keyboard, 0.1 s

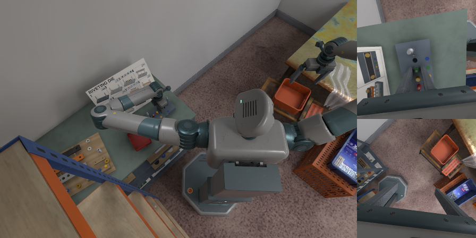R 685 939 658, 0 100 0, 100 0 -4, 128. L -160 1217 634, 0 100 0, 68 0 -74, 29. Base. Camera 1253, -3 91 42, 100 3 0

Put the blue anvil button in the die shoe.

L> r11
